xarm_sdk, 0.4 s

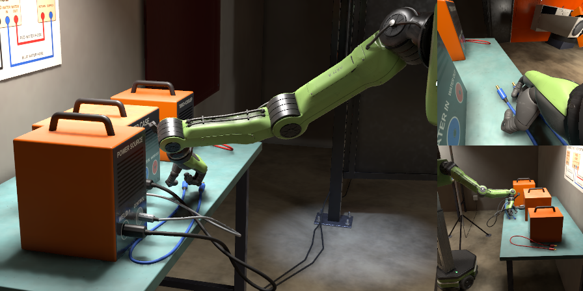R 368 -647 26, 9 -43 -90, -100 -6 -7, 19, tips 16 23 107, 17 70 107, 7 44 74, -10 40 66. Base. Camera 1166 771 588, -52 -81 -27, -84 54 1
arm.set_servo_cartesian([368.0, -647.1, 26.4, -175.8, -26.0, -88.3])
arm.set_gripper_position(167)
arm.move_thumb(16.2, 22.8, 106.7)
arm.move_index(17.0, 69.7, 107.2)
arm.move_middle(6.6, 43.5, 73.9)
arm.move_ring(-9.9, 40.4, 65.9)
base.move(0.0, 0.0, 0.0)

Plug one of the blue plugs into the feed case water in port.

arm.set_servo_cartesian([351.7, -656.0, 29.3, -174.9, -30.5, -93.9])
arm.set_gripper_position(29)
arm.move_thumb(17.5, 34.6, 102.7)
arm.move_index(19.1, 56.4, 102.5)
arm.move_middle(5.8, 43.5, 70.8)
arm.move_ring(-9.9, 39.9, 63.2)
